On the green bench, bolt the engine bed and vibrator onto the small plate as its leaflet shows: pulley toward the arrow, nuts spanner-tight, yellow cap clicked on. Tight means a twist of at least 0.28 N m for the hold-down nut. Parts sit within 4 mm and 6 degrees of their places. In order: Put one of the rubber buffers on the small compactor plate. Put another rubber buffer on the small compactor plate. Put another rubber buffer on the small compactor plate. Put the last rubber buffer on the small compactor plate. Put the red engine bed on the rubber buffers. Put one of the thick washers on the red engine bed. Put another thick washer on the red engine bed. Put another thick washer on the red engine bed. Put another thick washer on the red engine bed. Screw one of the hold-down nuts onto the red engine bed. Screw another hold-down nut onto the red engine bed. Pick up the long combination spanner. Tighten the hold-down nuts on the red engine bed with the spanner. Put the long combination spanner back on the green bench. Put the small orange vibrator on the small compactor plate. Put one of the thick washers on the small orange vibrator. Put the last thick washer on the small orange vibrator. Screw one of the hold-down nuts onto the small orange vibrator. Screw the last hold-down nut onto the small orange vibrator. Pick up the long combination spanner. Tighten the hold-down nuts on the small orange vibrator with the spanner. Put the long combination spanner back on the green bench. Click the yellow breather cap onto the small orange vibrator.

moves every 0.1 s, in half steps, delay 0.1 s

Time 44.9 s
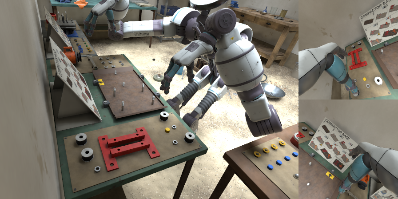C535 R446576507500600500420500439119t521487652i530630654m506630655e450600606 L538586408500600499580500560119t521514652i530370654m506370654e631615399

hold
R500496500 L500496500
R500486500e501484503 L500486500e503484499
R502472501e503472502 L500472500e506468501
R501460503e506462501 L502460501e508458502
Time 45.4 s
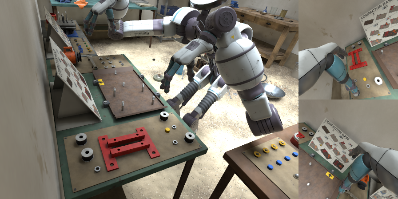C535 R445574507500600500421500439119t521487652i530630654m506630655e450599605 L538584408500600499580500560119t521514652i530370654m506370654e631614399

R502452501499500502500e505458498 L503452502499500502500e503454502
R502446501e504456493 L502448501e500450500
R500452500e504460493 L500452500e499454502
R498458499e505460498 L498458499e501456503
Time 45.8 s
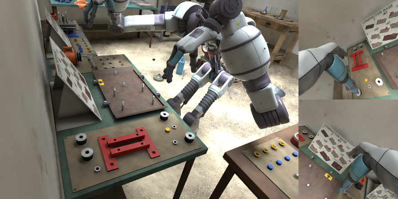C535 R446563508499600500420499439119t521487652i530630654m506630655e451590605 L538573409500600499580501560119t521514652i530370654m506370654e632604399

R500460500e504460500 L498460499e503458504
R500458500e505460498 L500458500e503456502
R501458498e505460498 L502458501e503456502
R500458500e505460498 L500458500e503456502
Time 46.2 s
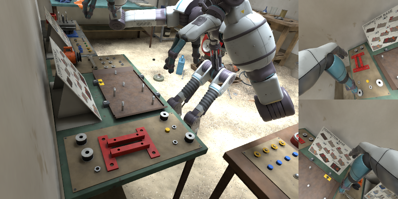C535 R446554507499600500420499439119t521487652i530630654m506630655e452581604 L538564408499600499580501560119t521514652i530370654m506370654e632594400

R500458500e504460500 L500458500e501456503
R500458500e504460500 L500458500e501458503
R500460500e505462498 L500460500e503458504
R500460500e507464499 L500460500e505458503
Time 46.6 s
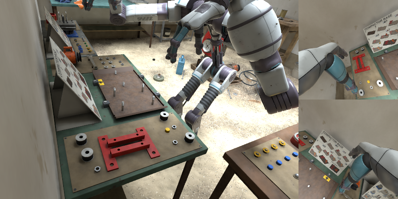C535 R446545507499600500421499439119t521487652i530630654m506630655e453572604 L538555408500600499580501560119t521514652i530370654m506370654e633585400

R500458500e507462499 L500458500e505456503
R500460500e507462499 L500460500e504456505
R500464500e509466500 L500464500e506458506
R498474499e510470503 L498474499e512462507
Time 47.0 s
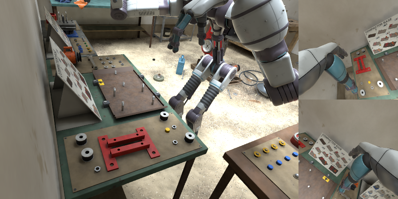C535 R446536507499600500420499439119t521487652i530630654m506630655e454564604 L538546408500600499580501560119t521514652i530370654m506370654e634575401

R498488499501500498500e509482505 L498488499501500498500e512476507
R498500499 L498500499
hold
hold
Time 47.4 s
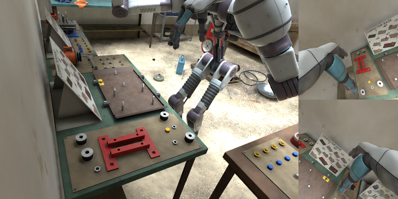C535 R446534507500600500421500439119t521487652i530630654m506630655e456560604 L538544408501600499580500560119t521514652i530370654m506370654e636570403

hold
hold
R502498501 B500501498
B500506488
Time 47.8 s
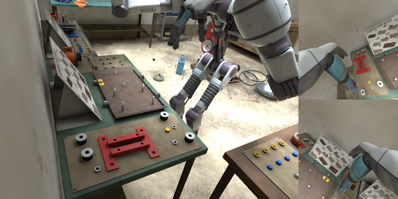C535 R446534507500600500420500439119t521487652i530630654m506630655e456560604 L538544408500600499580500560119t521514652i530370654m506370654e635570403

B500515473
B501523459
B501527453
B501526454
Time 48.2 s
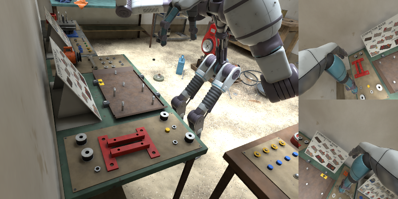C535 R444534518500600500415500447119t521487652i530630654m506630655e462560611 L527544411500600499585500553119t521514652i530370654m506370654e627570397

B501520463
B501512477
hold
hold
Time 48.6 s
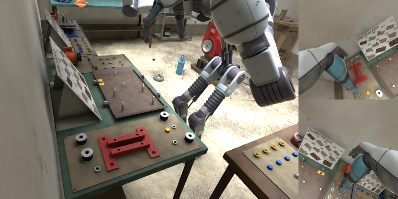C535 R445534527500600500411500455119t521487652i530630654m506630655e473560621 L517544413500600499590500545119t521514652i530370654m506370654e612570390

hold
hold
hold
hold
